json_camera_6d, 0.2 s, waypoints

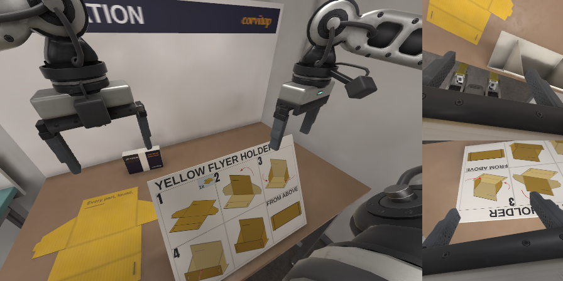R 188 -11 364, 0 83 56, -83 31 -46, 110. L -181 23 290, 0 83 56, 83 -32 46, 110. Base. Camera 515, 0 -83 -56
{"right": {"position": [0.188, -0.011, 0.364], "rotation": [0.559, 0.464, -0.687, -0.829, 0.315, -0.462], "gripper": 0.110}, "left": {"position": [-0.181, 0.023, 0.290], "rotation": [-0.559, -0.467, 0.685, 0.829, -0.316, 0.461], "gripper": 0.110}, "base": [0.000, 0.000, 0.000]}

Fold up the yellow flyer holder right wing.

{"right": {"position": [0.188, -0.011, 0.364], "rotation": [0.559, 0.466, -0.685, -0.829, 0.315, -0.462], "gripper": 0.110}, "left": {"position": [-0.180, 0.023, 0.290], "rotation": [-0.559, -0.467, 0.685, 0.829, -0.315, 0.462], "gripper": 0.110}, "base": [0.000, 0.000, 0.119]}
